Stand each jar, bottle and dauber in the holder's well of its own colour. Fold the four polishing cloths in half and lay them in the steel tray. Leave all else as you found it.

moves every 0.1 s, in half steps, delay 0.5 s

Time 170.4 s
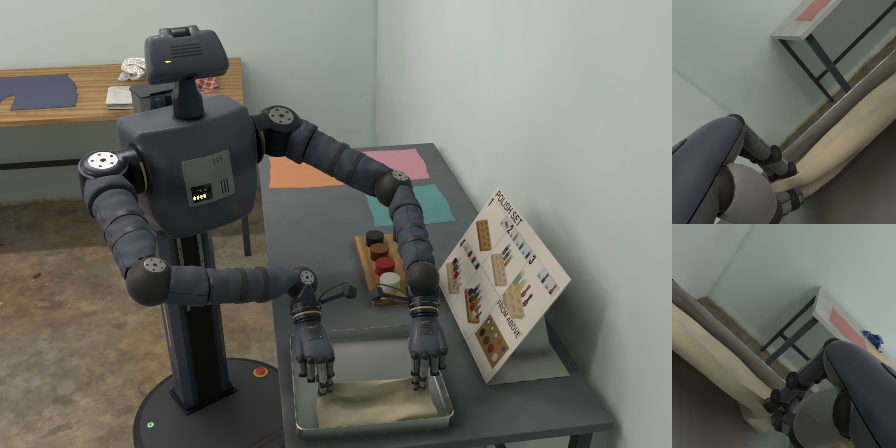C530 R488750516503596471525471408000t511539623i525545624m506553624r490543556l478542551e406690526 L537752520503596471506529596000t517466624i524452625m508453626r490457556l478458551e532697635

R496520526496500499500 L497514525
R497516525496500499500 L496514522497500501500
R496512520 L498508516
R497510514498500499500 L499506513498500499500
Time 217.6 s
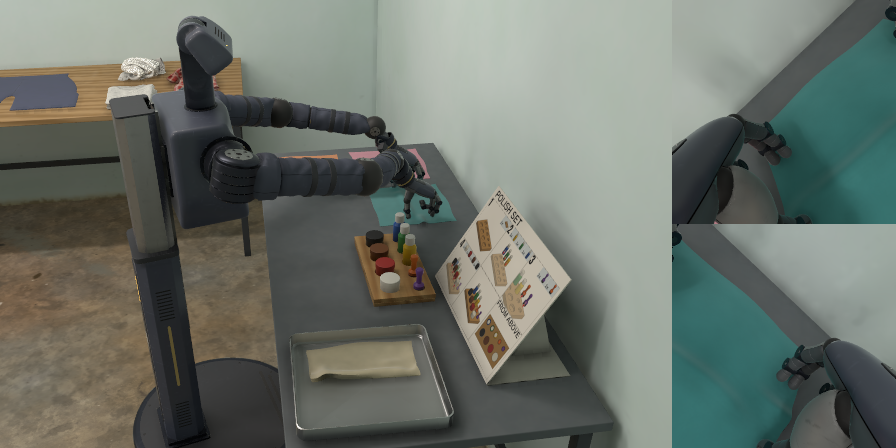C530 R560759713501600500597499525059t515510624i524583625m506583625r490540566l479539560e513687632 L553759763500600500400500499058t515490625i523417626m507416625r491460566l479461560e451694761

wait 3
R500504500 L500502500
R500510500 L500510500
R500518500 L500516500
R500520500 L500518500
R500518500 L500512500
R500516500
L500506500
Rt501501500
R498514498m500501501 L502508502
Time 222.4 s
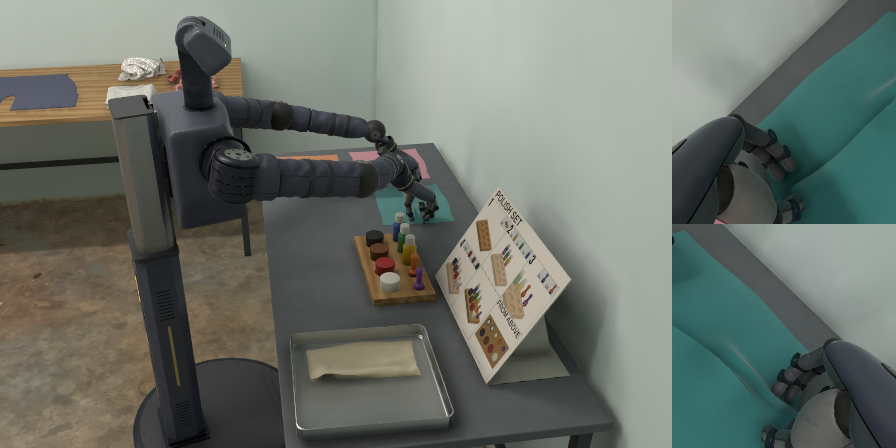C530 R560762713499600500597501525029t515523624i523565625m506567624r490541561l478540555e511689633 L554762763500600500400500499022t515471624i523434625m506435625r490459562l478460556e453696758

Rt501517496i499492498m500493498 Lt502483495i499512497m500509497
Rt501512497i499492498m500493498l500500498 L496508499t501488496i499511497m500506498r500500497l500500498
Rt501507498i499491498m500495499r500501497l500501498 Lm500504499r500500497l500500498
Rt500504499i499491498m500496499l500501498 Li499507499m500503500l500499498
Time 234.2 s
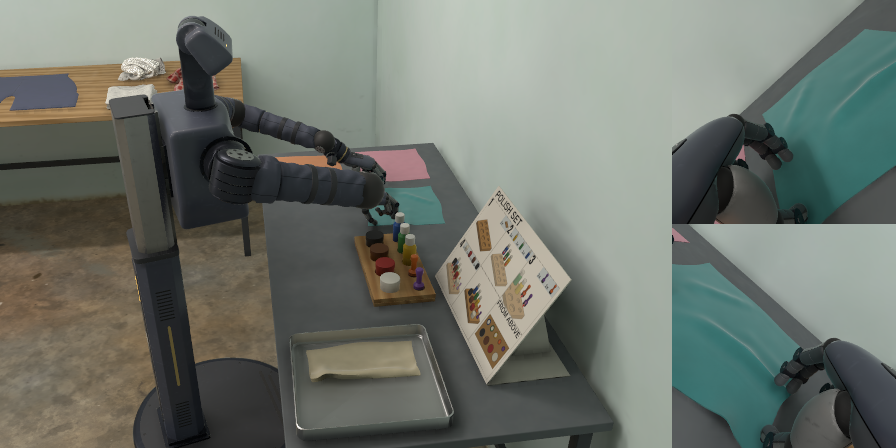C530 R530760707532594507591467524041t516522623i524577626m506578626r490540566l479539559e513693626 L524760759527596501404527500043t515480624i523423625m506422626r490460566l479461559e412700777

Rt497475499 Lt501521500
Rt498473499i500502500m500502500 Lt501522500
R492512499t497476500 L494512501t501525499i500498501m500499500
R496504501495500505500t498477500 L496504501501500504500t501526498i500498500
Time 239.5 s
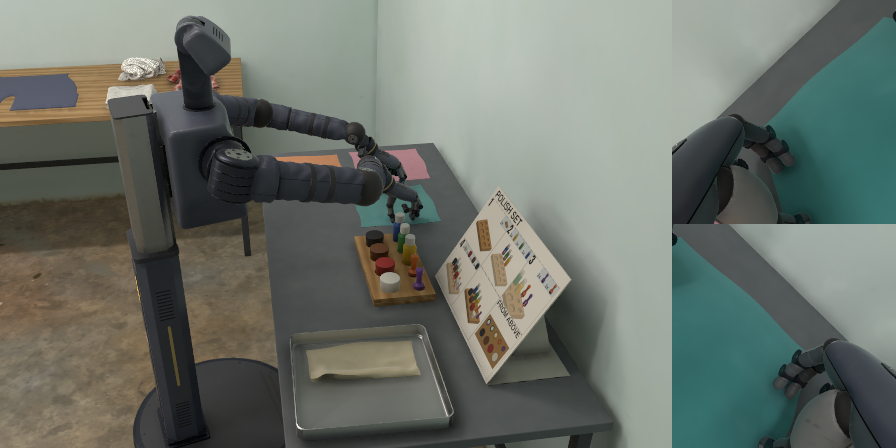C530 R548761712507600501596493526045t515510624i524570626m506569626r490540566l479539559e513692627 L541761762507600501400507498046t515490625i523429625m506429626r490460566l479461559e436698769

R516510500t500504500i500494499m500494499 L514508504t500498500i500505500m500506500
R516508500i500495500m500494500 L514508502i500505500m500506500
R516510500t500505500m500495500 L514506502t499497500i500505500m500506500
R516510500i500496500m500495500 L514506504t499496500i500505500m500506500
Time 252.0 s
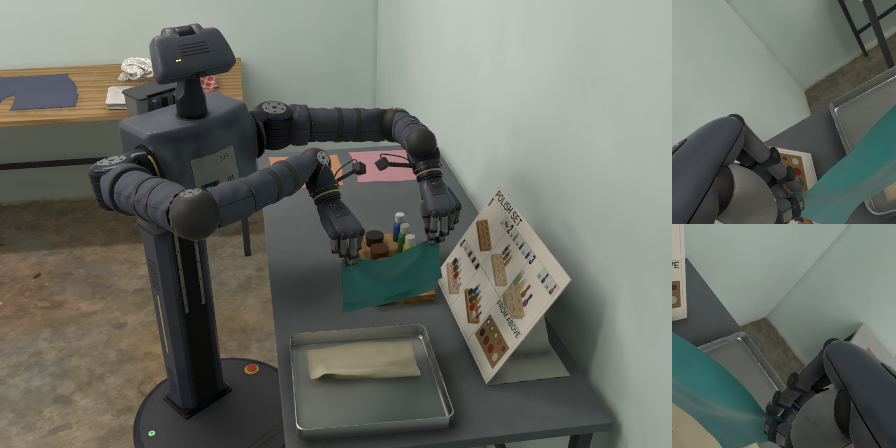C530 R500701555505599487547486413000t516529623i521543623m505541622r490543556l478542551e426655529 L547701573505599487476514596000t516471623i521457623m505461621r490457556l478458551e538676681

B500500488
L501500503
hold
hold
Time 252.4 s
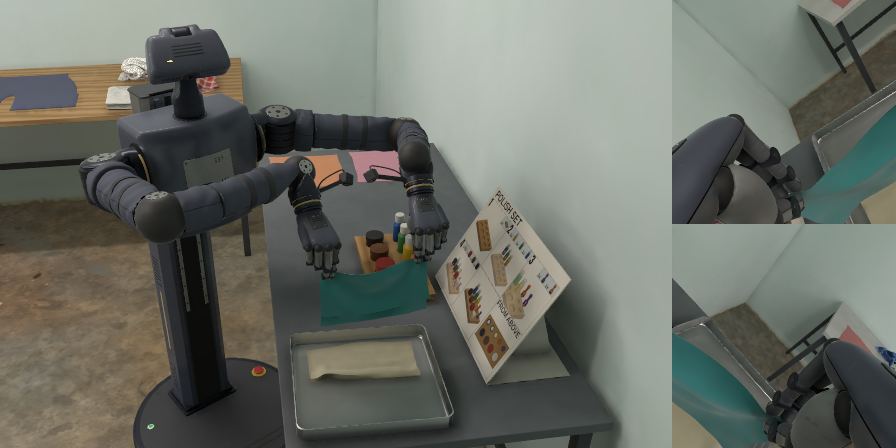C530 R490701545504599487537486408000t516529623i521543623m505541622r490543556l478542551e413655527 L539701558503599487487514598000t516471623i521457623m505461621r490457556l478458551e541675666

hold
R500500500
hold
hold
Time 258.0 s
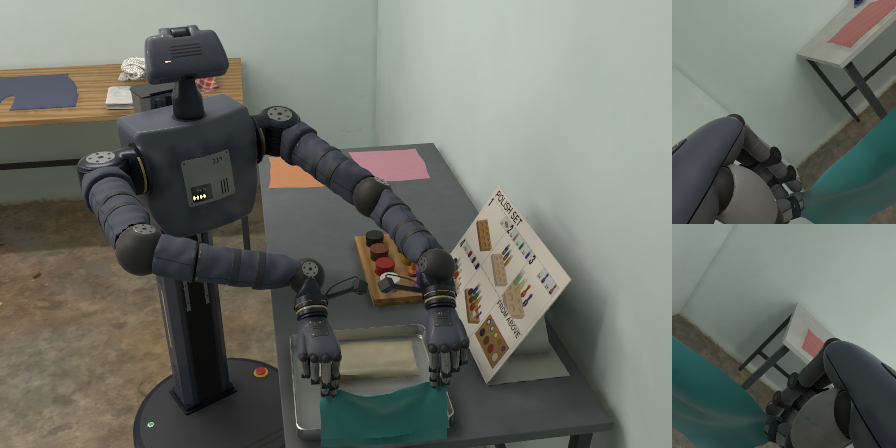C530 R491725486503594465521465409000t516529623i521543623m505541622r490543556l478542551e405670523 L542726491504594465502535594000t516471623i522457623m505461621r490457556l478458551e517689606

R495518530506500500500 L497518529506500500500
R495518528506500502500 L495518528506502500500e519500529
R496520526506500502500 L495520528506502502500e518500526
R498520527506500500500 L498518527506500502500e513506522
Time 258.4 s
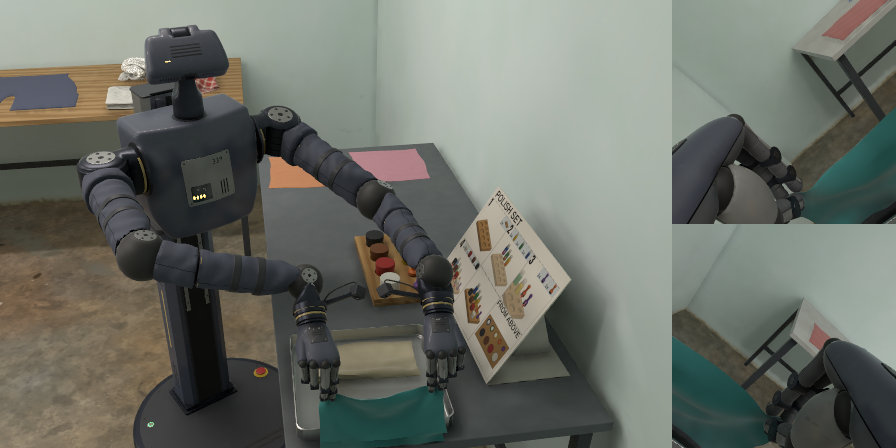C530 R491731491503595468522468408000t516529623i521543623m505541622r490543556l478542551e406672523 L541731496503595468502532595000t516471623i522457623m505461621r490457556l478458551e521692611

R498520527506500500500 L496522526506500500500
R496522526506500500500 L497522525506500500500
R496522526506500500500 L497522525506500500500
R497522525506500500500 L496522526506500500500
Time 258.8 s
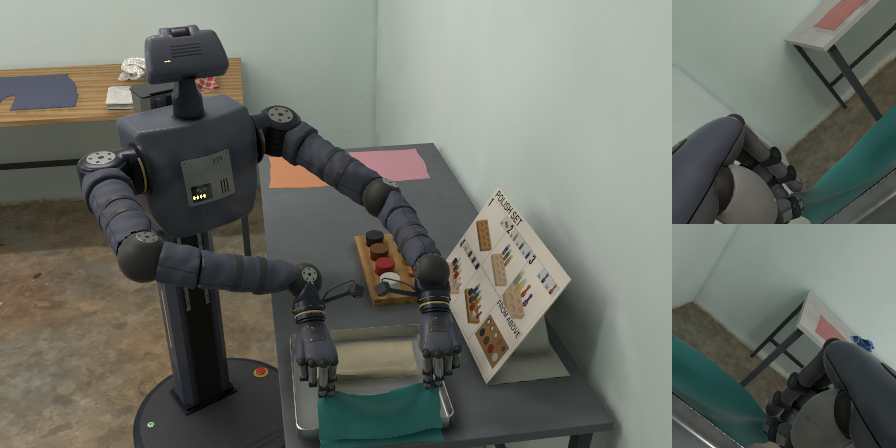C530 R490735497502596472522472406000t516529623i521543623m505541622r490543556l478542551e406674523 L540735502503596472502528596000t516471623i522457623m505461621r490457556l478458551e525693617

R497522525506500500500 L496522526506500500500
R497524525506500500500 L497522525508500501500
R497522525506500500500 L495522524508500501500
R496522526508500501500 L497522525506500500500
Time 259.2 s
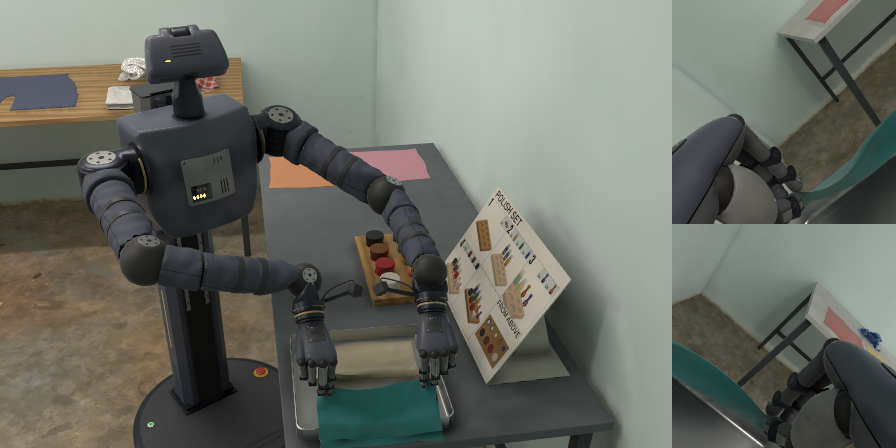C530 R489740503502597476522477405000t516529623i521543623m505541622r490543556l478542551e406677523 L539740508502597476502524597000t516471623i522457623m505461621r490457556l478458551e526695621

R496522526508500501500 L498522527506500500500
R496522526506500500500 L496522526508500501500
R497522525506500500500e503508503 L497522525508500501500
R497522525508500501500e503508503 L497522525508500501500
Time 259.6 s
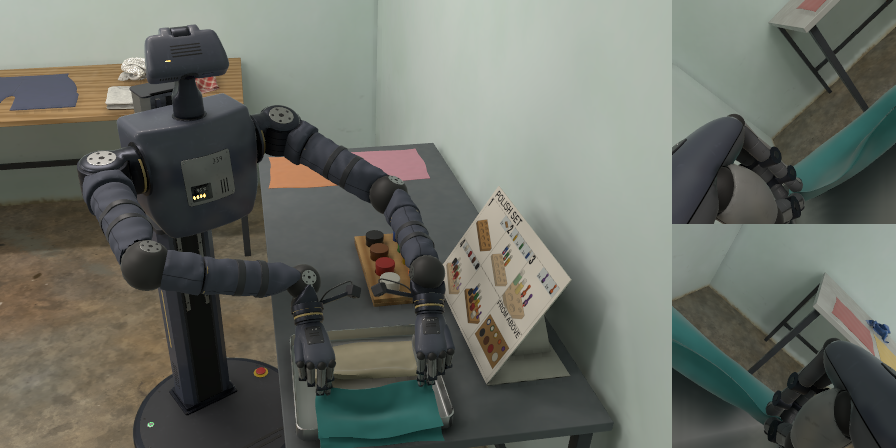C530 R488745508502598481522481404000t516529623i521543623m505541622r490543556l478542551e406680524 L538745513502598481502519598000t516471623i522457623m505461621r490457556l478458551e528696625

R497522525508500501500e503508503 L496522526506500500500
R495520528508500501500 L495520528508500501500
R495516528508500501500 L497518529508500501500
R497514525506500500500 L495514524508500501500
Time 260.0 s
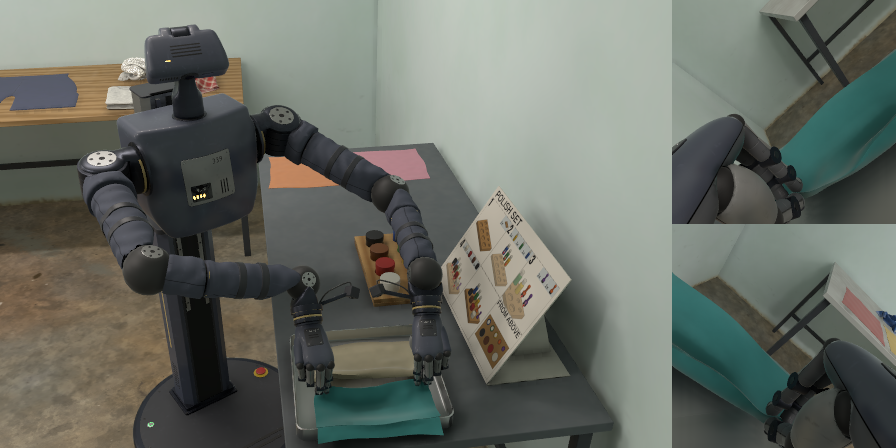C530 R488750514502599486522486403000t516529623i521543623m505541622r490543556l478542551e406682525 L538750519502599486502513599000t516471623i522457623m505461621r490457556l478458551e529697628

R498512521506500500500 L496510520
R498508516 L498506516504500501500
R497504512504500501500 L499506513504500501500
hold
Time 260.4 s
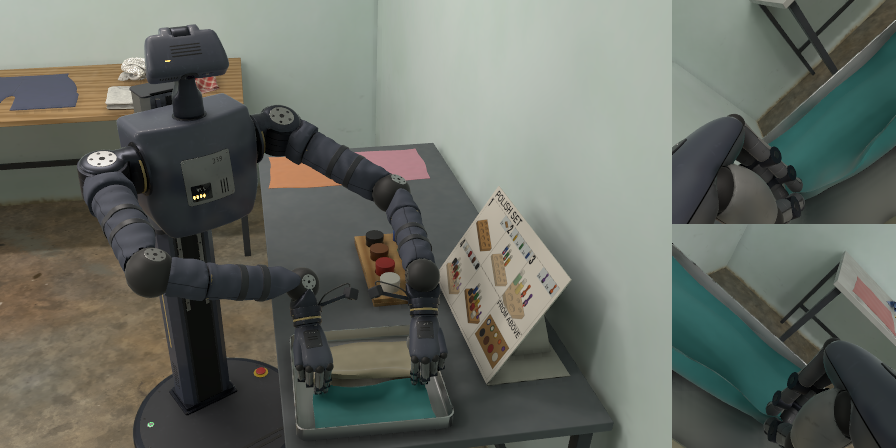C530 R487754520501600492522492403000t516529623i521543623m505541622r490543556l478542551e407684525 L537754525501600492501508600000t516471623i522457623m505461621r490457556l478458551e530698632

hold
hold
hold
hold
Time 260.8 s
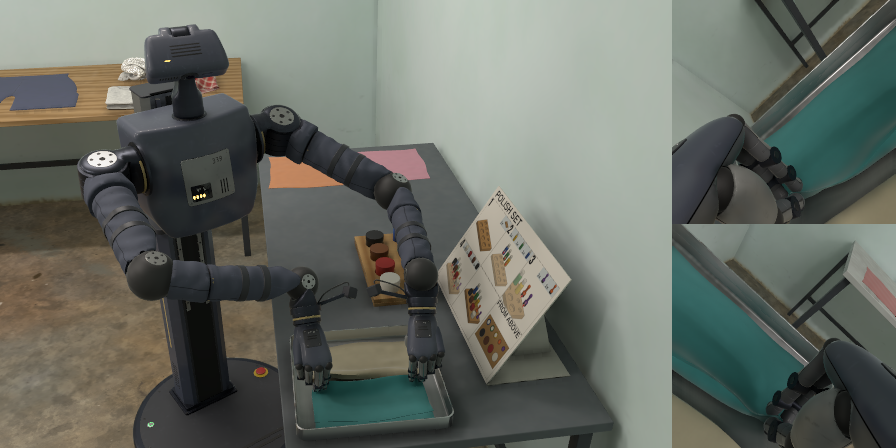C530 R486756524500600496522496403000t516529623i521543623m505541622r490543556l478542551e407686526 L536756529500600496501504600000t516471623i522457623m505461621r490457556l478458551e531699634

hold
L498498499
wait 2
L500500500
hold
R500502506498500499500 L500502504498500499500
R500504511496500499500 L500504511496502499500
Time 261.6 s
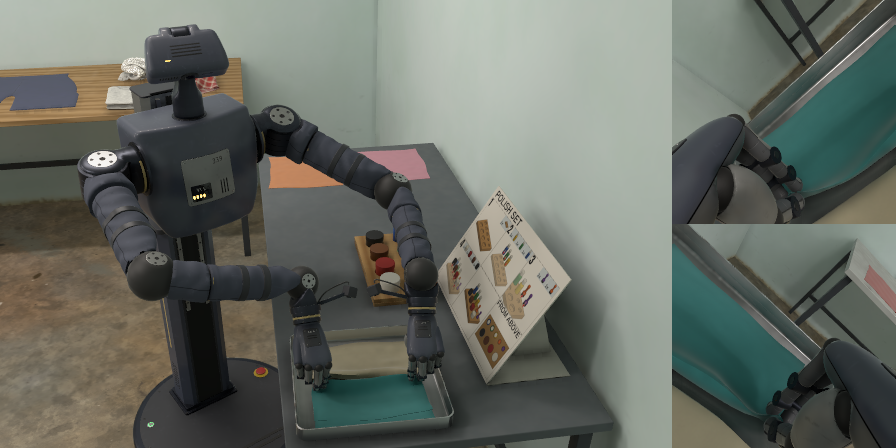C530 R486757525500600497522497403000t516529623i521543623m505541622r490543556l478542551e407686526 L536757530500600496501504600000t516471623i522457623m505461621r490457556l478458551e531699634

R499504513494500498500 L501504513496502499500
R500504511 L501502513496500499500
R499504508498500499500 L500502506
hold
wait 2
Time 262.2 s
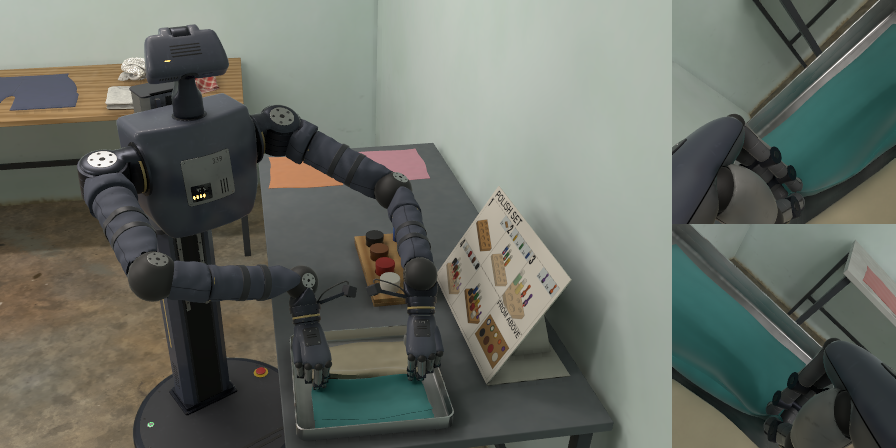C530 R486757526501600494522494403000t516529623i521543623m505541622r490543556l478542551e407686526 L536757531501600494502506600000t516471623i522457623m505461621r490457556l478458551e532699636

hold
hold
R500498500t501512497i500497498m500499499r500499501l500500501 L499500502t500490498i499503499m500500499r500500501
Rt500506499i502507502m501509502r500500503l501499503 Lt500495499i501492502m501490502r500502503l501502502
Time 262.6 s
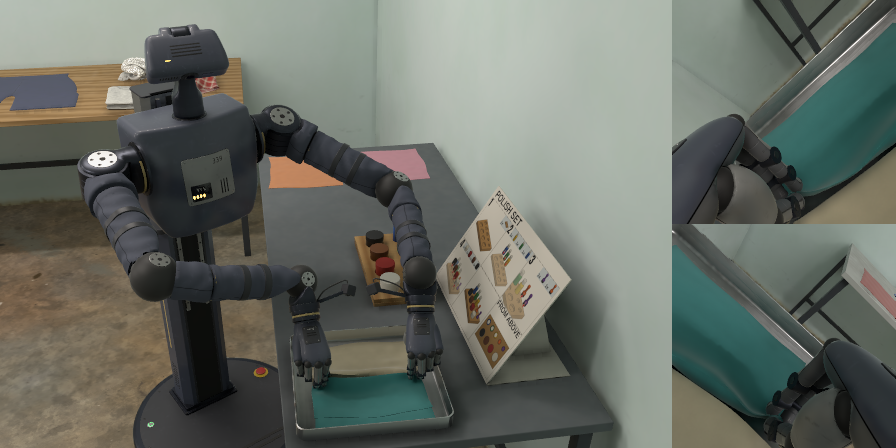C530 R486758527501600493522493403000t516529623i521543623m505541622r490543556l478542551e408687527 L536758532501600493502507600000t516471623i522457623m505461621r490457556l478458551e532699638

R499498502t499499501i502520503m501520503r500497506l501498507 L499500504t499501501i503481503m501479504r500502505l501501505
R499500502501500503500t499496501i503523503m501522503r500498505l500498505 L499498504502500501500t499504501i502479502m501477503r500502508l501502505
R499498502i501519500m501518502r500499503 Lt499506502i501483501m501482502
R499498502502500501500t500497501r500500502l500500502 L499498502r500500504l500500502
Rr500500502 Lr500500502l500500502
Ri500501500r500500502l501500502
Rr500500502 Ll500500502
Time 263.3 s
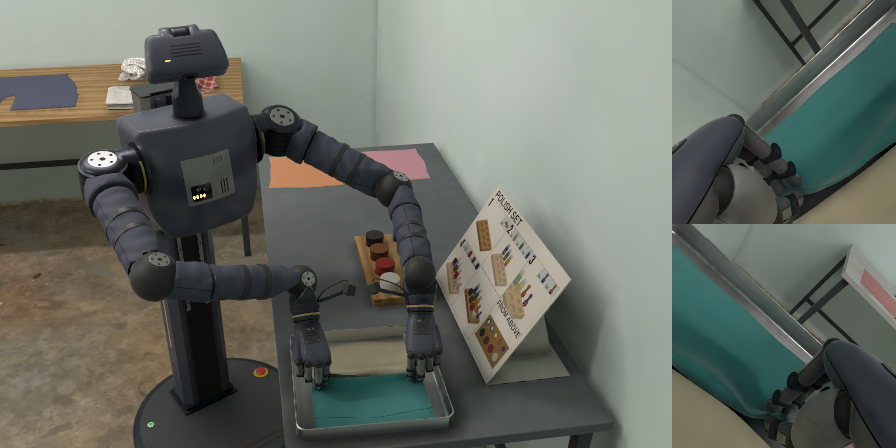C530 R486757527501600493522493403009t515531623i523554626m505554624r490541561l479540556e408687527 L536758533501600494502506600009t516469623i524445625m505446624r490459560l479459554e532699638

Rr500500502 Ll500500501
hold
Ll500501501
L500498500502500501500
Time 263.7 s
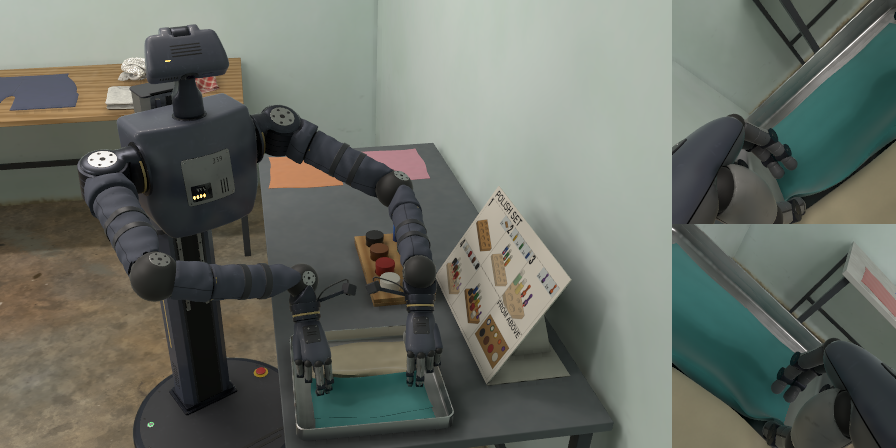C530 R486757528500600494522494403027t515526625i524568625m506568625r490541564l479539559e408687527 L536757533501600494502506600027t515474625i524433626m506433625r490460566l479460558e532699638

R500494500504500500500 L501492498504500501500
R501486498506500500500 L501486498506500502500
R501478496510500502500 L501478496510500502500
R501474496513500501500 L500474494513500501500e501474475
R500478496511500500500 L500478496513502501500
R499484497508500501500 L499484497508500501500
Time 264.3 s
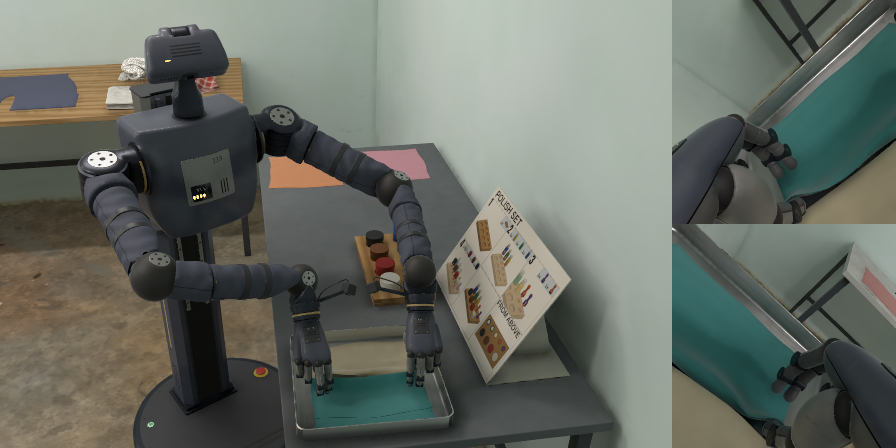C530 R486757528500600496522496403027t515526625i524568625m506568625r490541566l479539559e408687526 L536757533500600496502504600027t515474625i524433626m506433625r490460566l478461560e532699638

L500492500
L500498500502500501500
hold
hold
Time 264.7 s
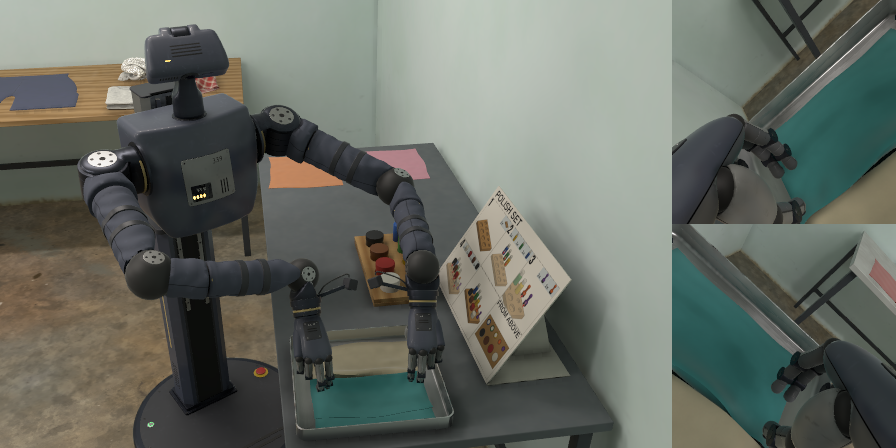C530 R486752527500600503522503403027t515526625i524568625m506568625r490541566l479539559e406684525 L536752532499600504503497600027t515474625i524433626m506433625r490460566l478461560e532695633

R500502494503500499500 L500500494
R501502486e497492497 L501500487503500499500
R501506477504500500500 L501504477504500500500
R503508471506500500500 L503510471504500500500
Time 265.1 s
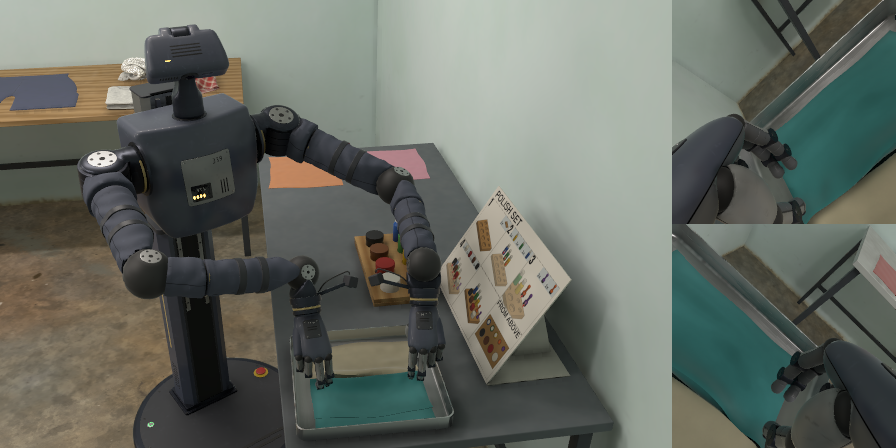C530 R486751527499600505522505403027t515526625i524568625m506568625r490541566l479539559e406684525 L536751532499600506502494600027t515474625i524433626m506433625r490460566l478461560e532694632

R504516469506500500500 L504516469504500500500
R503520471504500500500 L503520471505500498500
R501524477504500500500 L501524477504500500500
R501524486 L501524486504500500500
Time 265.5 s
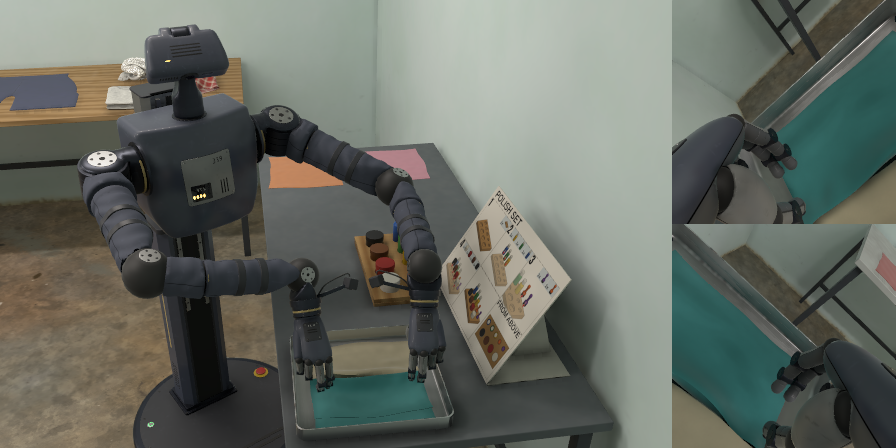C530 R486752525499600507522507403027t515526625i524568625m506568625r490541566l479539559e405683524 L537752530499600507502493600027t515474625i524433626m506433625r490460566l478461560e531694629

R501518492 L501518492
R501512498500500500500 L501512496
R500506500 L500506500
R500502500
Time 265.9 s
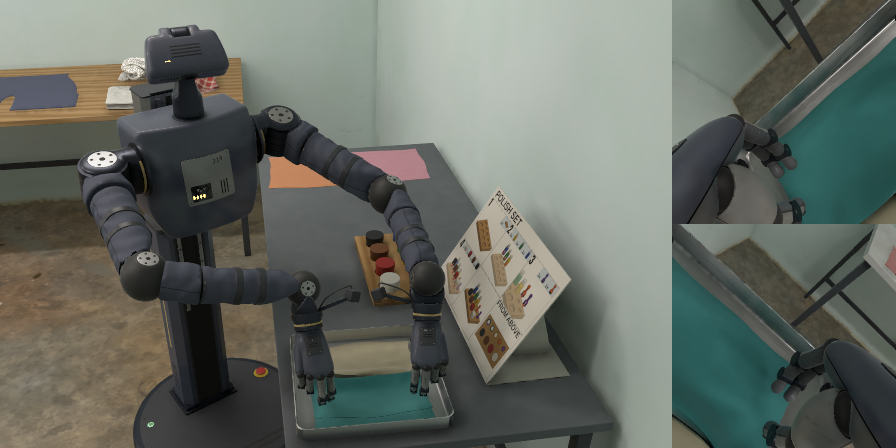C530 R487756519499599511522511403027t515526625i524568625m506568625r490541566l479539559e404685524 L537756524499599511502489599027t515474625i524433626m506433625r490460566l478461560e526695620

hold
hold
L500502500
R500504500 L500504500
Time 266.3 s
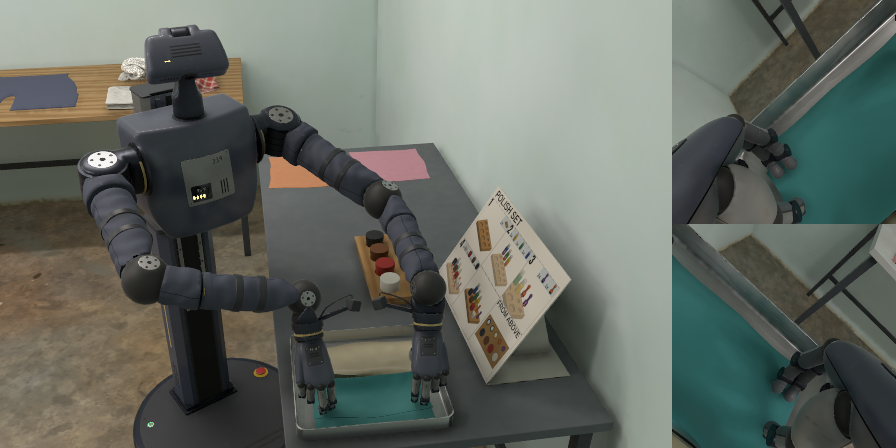C530 R487759518499599512522512403027t515526625i524568625m506568625r490541566l479539559e404687525 L537759523499599512502488599027t515474625i524433626m506433625r490460566l478461560e523696617

R500510500 L500504500
R499510502 L500502500
R499508502
hold
R499506502 L500502500
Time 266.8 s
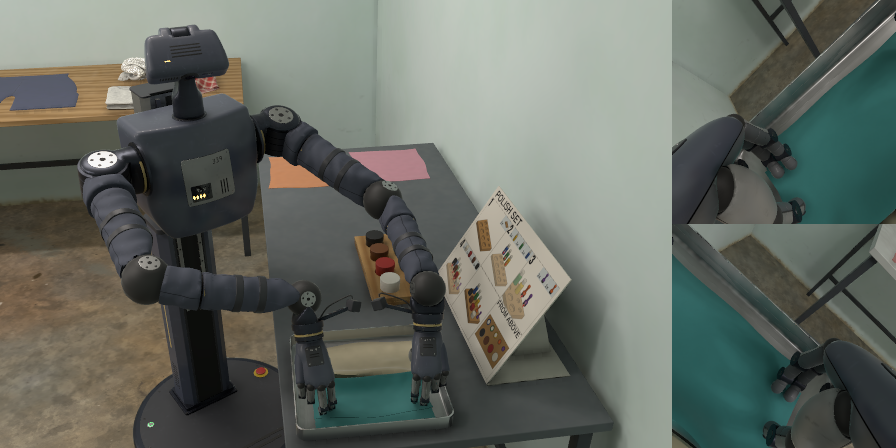C530 R487759518499599512522512403027t515526625i524568625m506568625r490541566l479539559e404687525 L537759523499599512502488599027t515474625i524433626m506433625r490460566l478461560e523696617

hold
R499504502i499501501 L501502498
R498504499m501502501 L501502496
R500504496 L500502494
R500504494i500501500 L501502492
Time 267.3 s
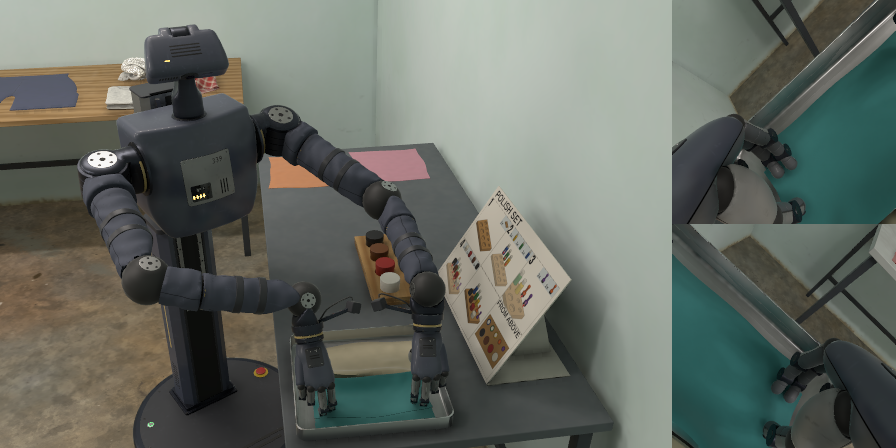C530 R487760517499599511522511403026t515526625i524567625m506566625r490541566l479539559e404688525 L537760523499599512502488599027t515474625i524433626m506433625r490460566l478461560e523696617

R500504494m500502501 L502502490i499500500
R500506494i501502500 L502504490
R499506491 L501504492
R499504491502500501500i501503501 L501504492i500499500
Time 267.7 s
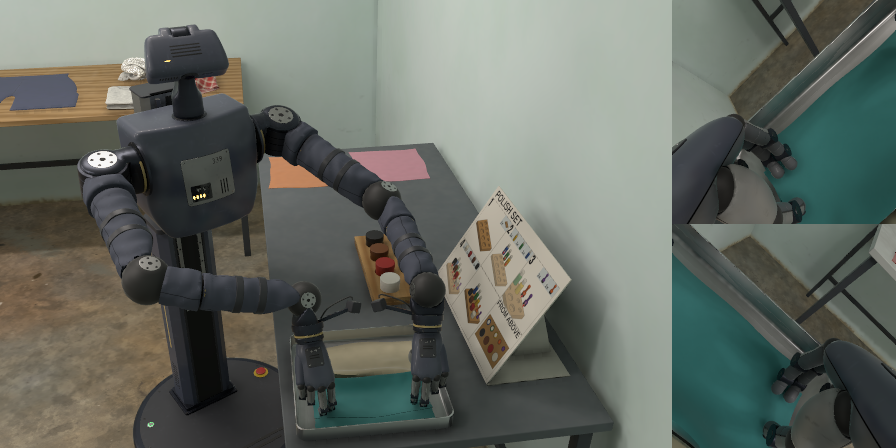C530 R487760517499599511522511403026t515526625i523566626m506567625r490541566l479539559e404688525 L537760522499599512502488599026t515474625i524433626m506433625r490460566l478461560e523696616

R499506491m500503502 L501504492i500498500m501499501
Lm501498501
Ri500503500 Li501498500
Li501498500
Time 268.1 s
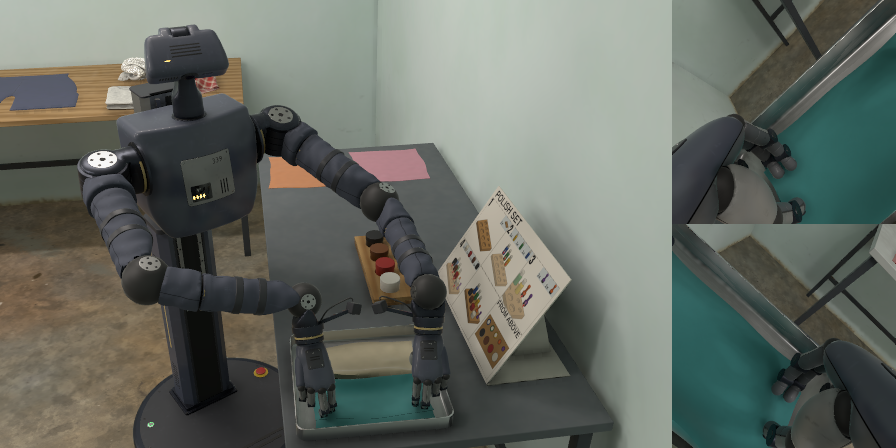C530 R488760516499599512522511403025t515526625i523566625m507566625r490541566l479539559e404688525 L538760521499599512502488599026t515474625i523434625m506433625r490460566l478461560e521696614

Rm500504501
hold
Lm500497501
hold
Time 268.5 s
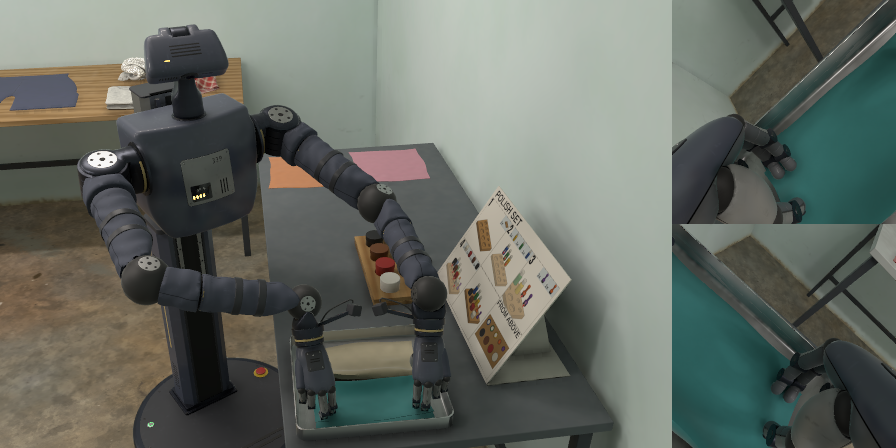C530 R488760515499599512522512403026t515526625i524568625m506566625r490541566l479539559e404688525 L538760520499599512502488599026t515474625i524433625m507434625r490460566l478461560e520696613

Rm500504502 Lm499497501
hold
R500504496i500501501 L500502496i500499501
R498504493 L500502494
R499506491 L501504492
R499506491m500504501 L501504492
R501506492i500501500 L501504492i500499500
R502504490 L501502492i499500500
R500504489 L501502492m501498501
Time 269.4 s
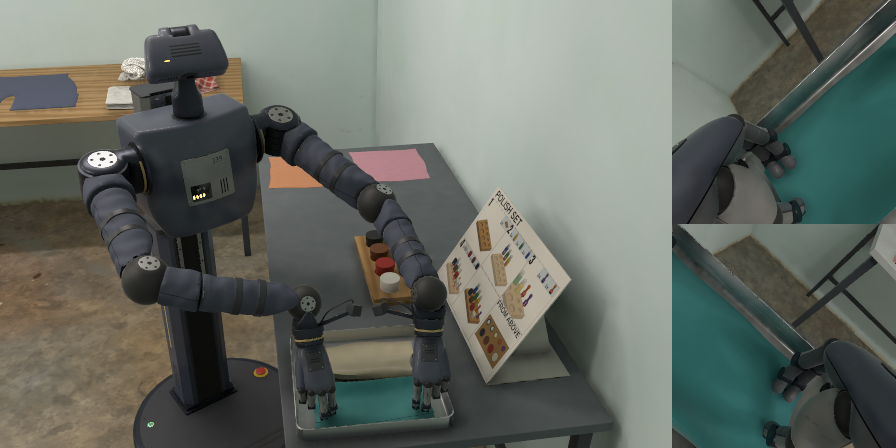C530 R488760514499599512522512403027t515526625i524568626m506567626r490541566l479539559e404688525 L538760519499599512502488599027t515474625i524432626m506432625r490460566l478461560e520695612

R499506491 L501502492
Li501500500
R499504497i501500500m500503501 L501504498
hold
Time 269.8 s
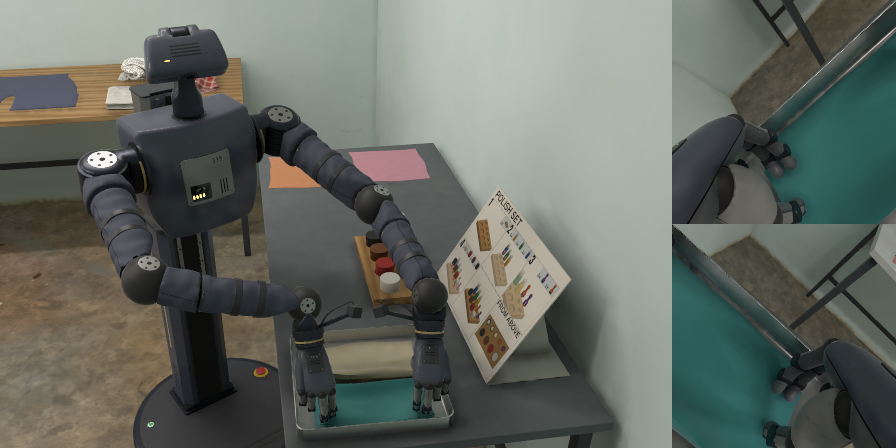C530 R488760513499599512522512403027t515526625i524568626m506568625r490541566l479539559e404688525 L538760517499599512502488599027t515474625i524432626m506432625r490460566l478461560e518695610

hold
Rm500502501 Lm500499501
R500504500
R500504504i499500500 L500504504
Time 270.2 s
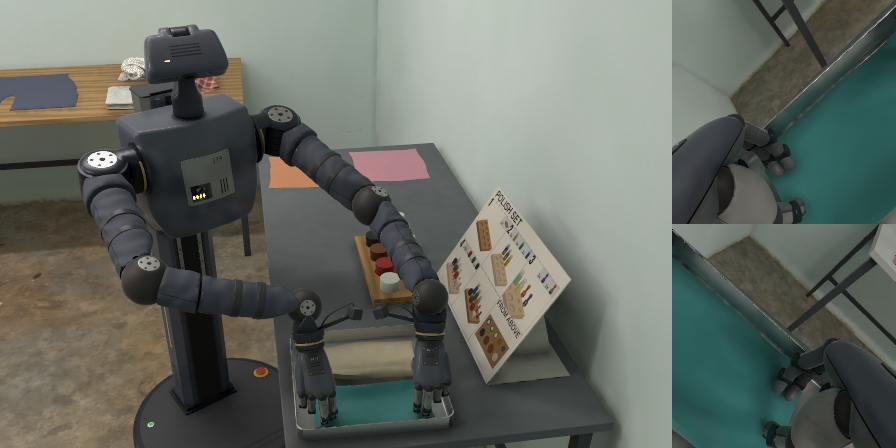C530 R488760512499599512522512403027t515526625i524567626m506568625r490541566l479539559e404688525 L538760516499599512502488599027t515474625i524433626m507433625r490460566l478461560e517695608

R499504508 L501502509m499498500
R498504510 L499502513
R498504510m500501501 L499502513
R497504512 L499502513
R497504512m501500501 L500502511
R498502510i500500499 L500502511m500500501
R500502511 L498502510
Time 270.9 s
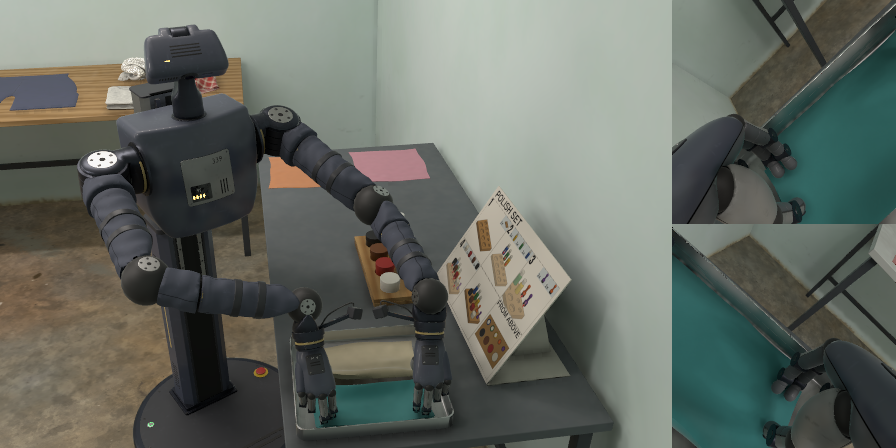C530 R488760513499599512522512403027t515526625i524568626m506569626r490541566l479539559e404688525 L538760518499599512502488599027t515474625i524433626m506432625r490460566l478461560e518695610

L499502508m501501500
R500504504i500500501m499500500
hold
hold
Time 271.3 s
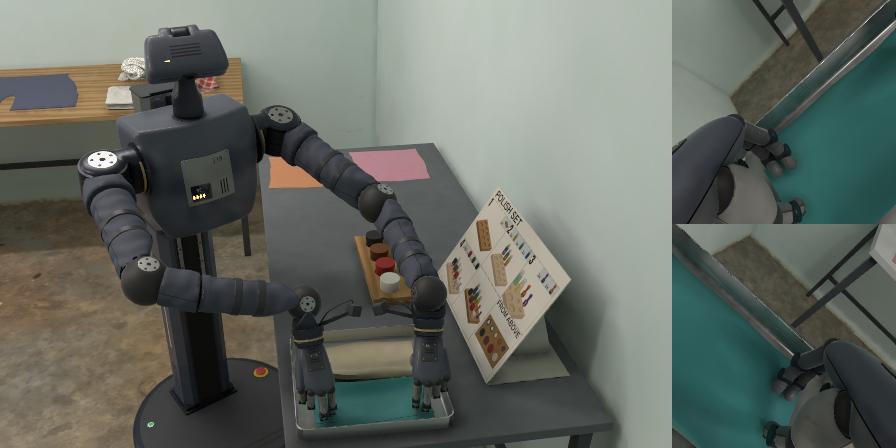C530 R487760515499599512522512403027t515526625i523567625m507568626r490541566l479539559e404688525 L538760520499599512502488599027t515474625i524433626m506431625r490460566l478461560e521696614

hold
R500498500m500501500 L500498500
R498494499 L501492498i499500500
R500490496 L501488496
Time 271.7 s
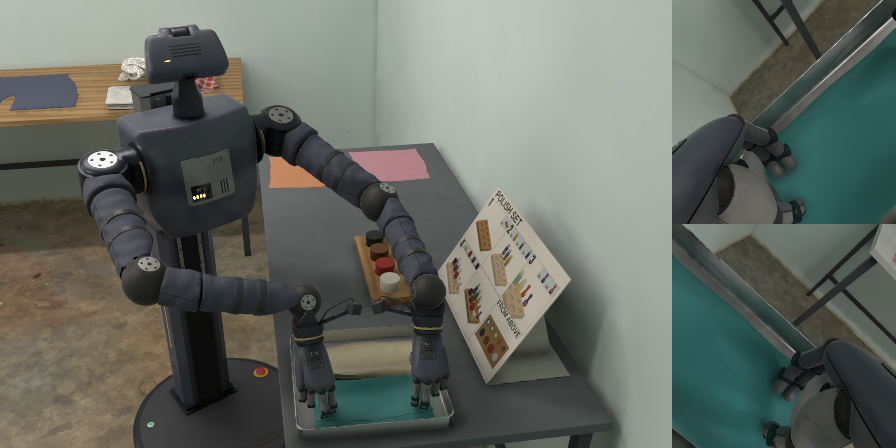C530 R488760516499599512522512403026t515526625i523567626m506567626r490541566l479539559e404688525 L538760521499599512502488599027t515474625i524433626m507433625r490460566l478461560e522696615

R501486492498500499500t500503500i500497500m500496500 L500484494497500501500t500496500i500503500m500503500
R501488486496500500500t500506499i500496499m500497499 L501488487496500500500t500493498i500503499m500503499l501500499
R502494479494500500500t500502500i500498500m500497500 L505494481494498500500t500497500i500502500m500503500l501500500
R501500477494500500500 L505498476494498500500i500501500
R501502477494500500500 L505500476494500500500
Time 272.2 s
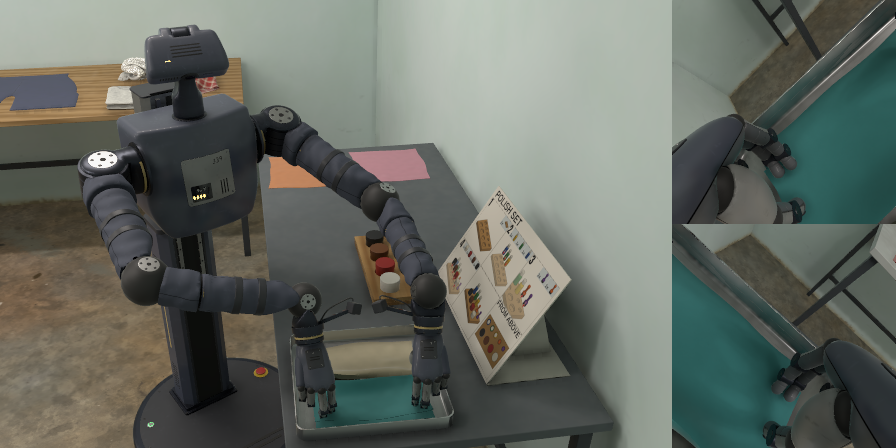C530 R487759516499599512522512403027t515526625i523567626m506568626r490541566l479539559e404688525 L538759521499599512502488599027t515474625i523433626m507433625r490460566l478461560e522696615

R502502479 L502502477
R502504484496500500500 L502504484496500500500
R501504487 L501504487
R501504492498500499500 L503504493496500499500
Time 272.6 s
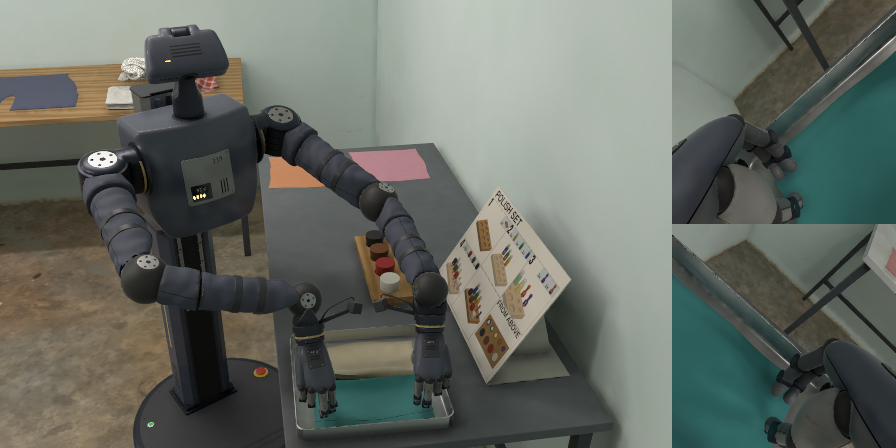C530 R488757511499600509522508403021t515530624i523565626m506565626r490541566l479539559e404687524 L539757517499600508502492600020t515470624i523435625m507436625r490460566l479461560e520695612

R501502496498500499500
L500500500
hold
hold
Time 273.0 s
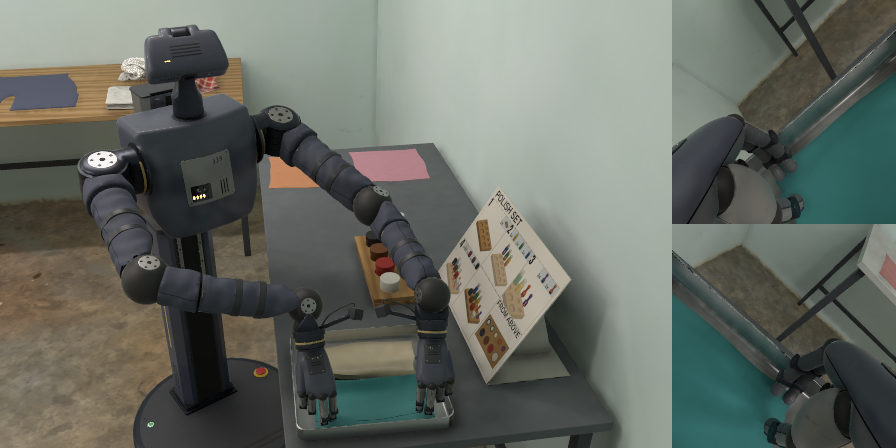C530 R488758507499600506522506403021t515529624i523565626m506565626r490541566l479539559e404687525 L539758513499600505502495600020t515470625i524436625m507436625r490460566l479461560e517695608

hold
hold
R500504500 L498504499
R501510498 L498508495
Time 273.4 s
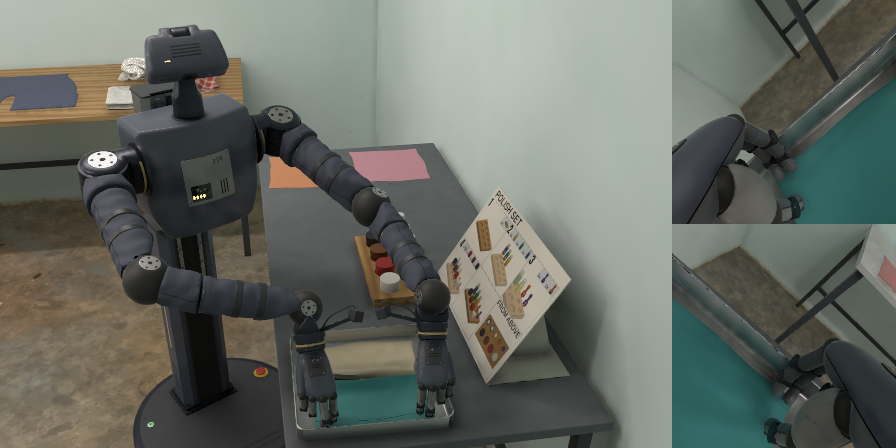C530 R488758507499600505522505403021t515529624i523565626m506565626r490541566l479539559e405687525 L539758513499600504502496600020t515470625i524436625m507436625r490460566l479461560e516695608

R503516497 L497510492
R501518496 L497508492
R500516496 L498508495m500498500
R500510494m501504501 L500508496
L499510497
Rm501505501 Lm500496501
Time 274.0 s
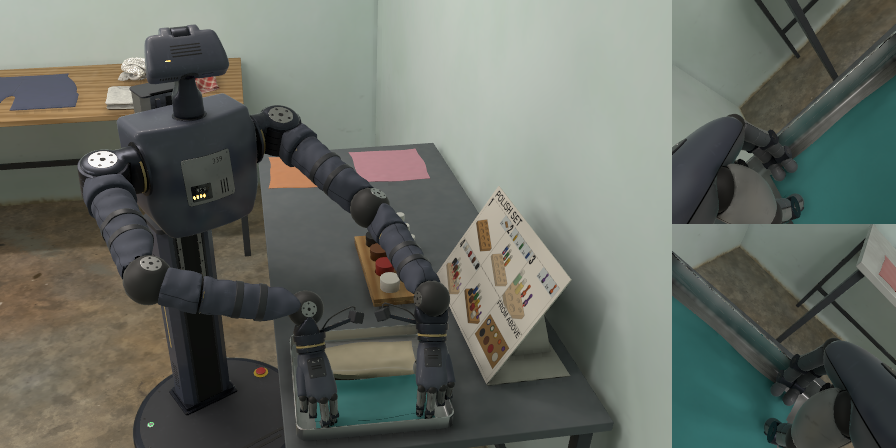C530 R489760507499600505522505403020t515529624i523565626m506562625r490541566l479539559e405688525 L539759512499600504502496600019t515470625i524436625m507437625r490460566l479461560e515695606

R500510496m500506501 L501508498m500495502
Rm500507501 Lm500494502
Ri501500499 L501508496
Rm500507501 L501510496m499494502
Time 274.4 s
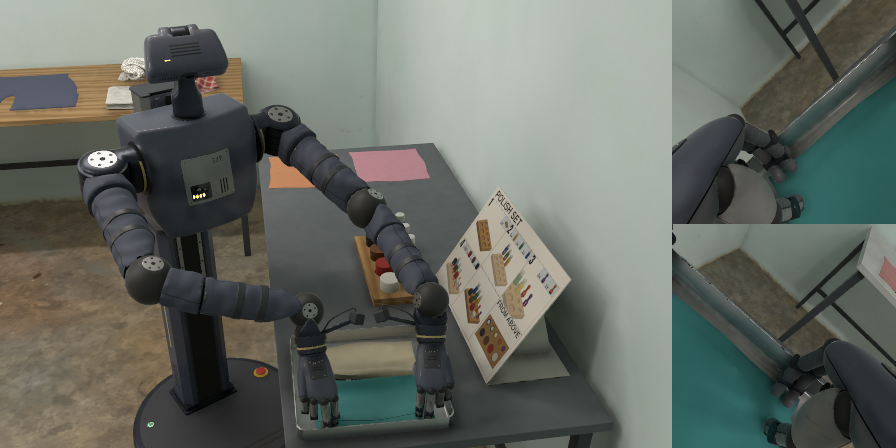C530 R489760507500600504522504403019t515529625i523564626m506561625r490541566l479539559e406689526 L538759512499600503502497600018t515471625i524436625m506439624r490460566l479461560e514696606

Rm501507502 Lm499493502
L501508498
Ri500500501 Lm500493501
Rm500506501
hold
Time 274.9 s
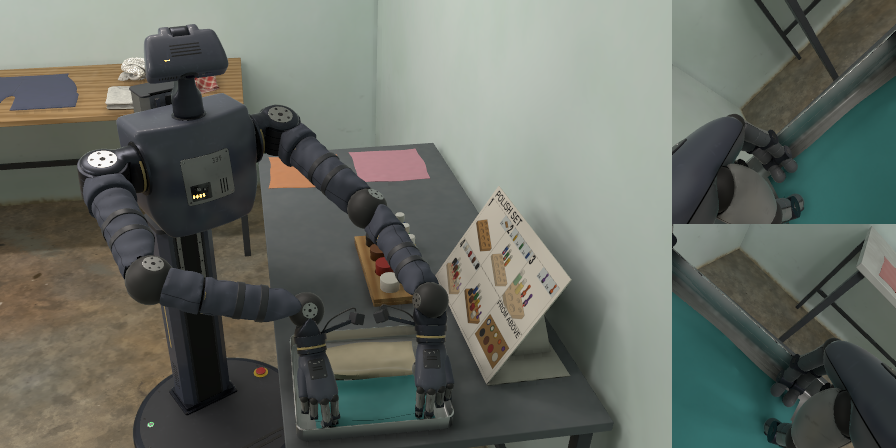C530 R489760507500600504522504403020t515529624i524564625m506563625r490541566l479539559e406689526 L538760512500600503502497600019t515471625i524436625m506438625r490460566l479461560e514696606

Ri499500500
Lm500494502
R498508495 L501506498
R496508499m500506502 L499506502m501494501
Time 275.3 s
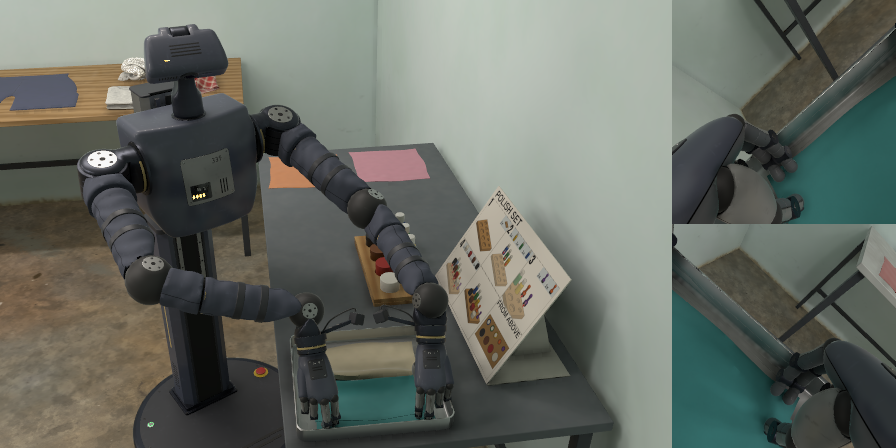C530 R489760507500600504522504403020t515529624i524564625m506564625r490541566l479539559e406689526 L538760512500600503502497600020t515471625i524436625m506436625r490460566l479461560e514696606

R497508501 L500506506
R497508503m500504502 L500506506
R497508503 L499506504m500498501
R497508503 L499504502
Lm500501500
Ri501501500m500502501
Lm500502500
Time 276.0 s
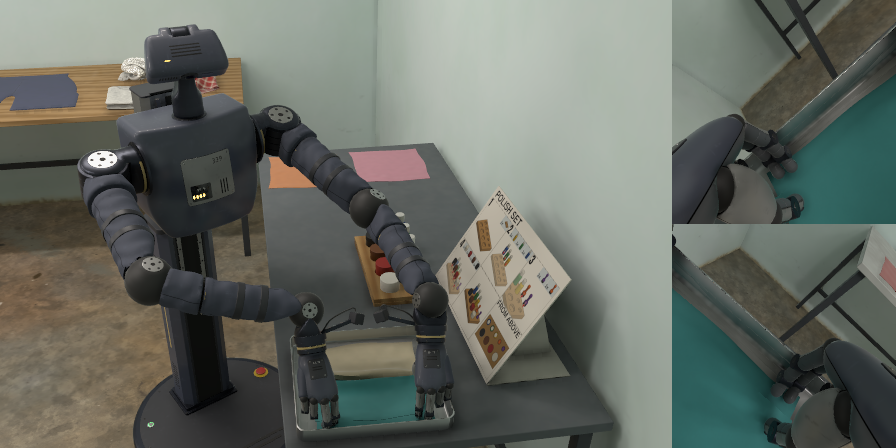C530 R489760508500600504522504403021t515529624i523564625m506566625r490541566l479539559e405689526 L538760513499600503502497600022t515470625i524436625m507432626r490460566l479461560e516697608

R497506501m500501501 L500504500m500502500
L501504503m500502500
R499506504m500500501 L500504506m500502500
R499506508 L501504509
R498506510i500499500m500500501 L501504509
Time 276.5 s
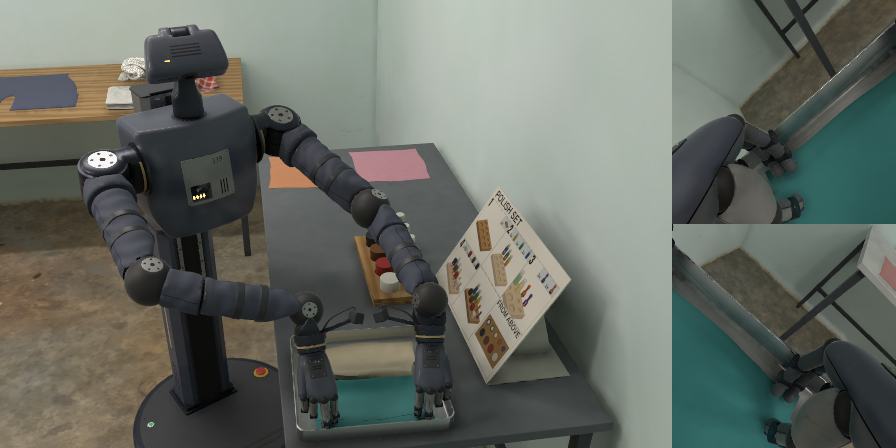C530 R489760508500600504522504403022t515529624i524565625m506567625r490541566l479539559e405689526 L538760513499600504502496600021t515470625i524436625m507433626r490460566l479461560e516697608

R498508510 L501504509
R499506508m501500501 L500504511t500501499
R498506506i499500501 L499504508
R499508504 Lm499500500
